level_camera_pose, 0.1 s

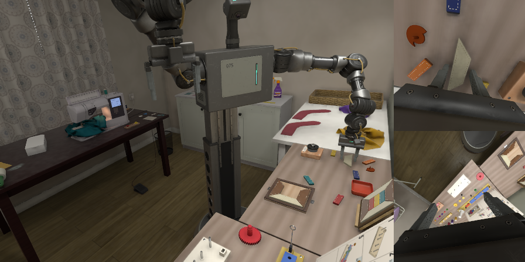R -67 132 605, 0 100 0, 93 0 36, 110. L 753 661 1068, 0 100 0, -84 0 55, 49. Base. Camera 680, -3 38 92, 100 8 0
R483533401500600500593500536110 L688665517500600500416500555049 B500500500

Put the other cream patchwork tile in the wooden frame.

L688666517500600500417500555049
